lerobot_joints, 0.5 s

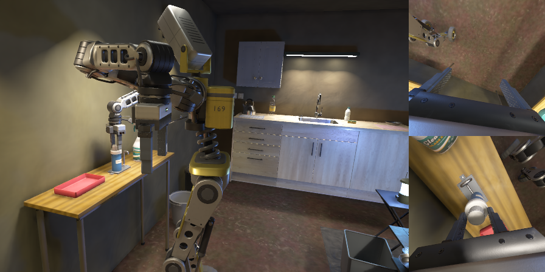R joints 93 38 -114 91 92 -68 -4, 477 -192 143, 0 0 -100, -84 55 0, 47. L joints 112 30 73 111 70 88 36, 57 571 343, 0 0 -100, 0 100 0, 110. Torso joints 456. Base. Camera -85 1093 517, 7 -97 -22, -100 -8 4
{"right_j1.pos": 93.0, "right_j2.pos": 37.7, "right_j3.pos": -113.9, "right_j4.pos": 90.9, "right_j5.pos": 91.9, "right_j6.pos": -68.0, "right_j7.pos": -4.4, "right_grip.pos": 43, "left_j1.pos": 112.4, "left_j2.pos": 29.6, "left_j3.pos": 72.7, "left_j4.pos": 111.5, "left_j5.pos": 69.9, "left_j6.pos": 88.1, "left_j7.pos": 36.3, "left_grip.pos": 100, "t1.pos": 456.3, "forward.pos": 0.0, "left.pos": 0.0, "turn_left.pos": 0.0}

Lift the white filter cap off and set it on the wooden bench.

{"right_j1.pos": 93.8, "right_j2.pos": 37.3, "right_j3.pos": -115.1, "right_j4.pos": 90.6, "right_j5.pos": 92.9, "right_j6.pos": -67.3, "right_j7.pos": 64.5, "right_grip.pos": 43, "left_j1.pos": 112.3, "left_j2.pos": 29.6, "left_j3.pos": 72.7, "left_j4.pos": 111.5, "left_j5.pos": 70.0, "left_j6.pos": 88.2, "left_j7.pos": 36.2, "left_grip.pos": 100, "t1.pos": 456.3, "forward.pos": -0.1, "left.pos": 0.0, "turn_left.pos": 0.0}
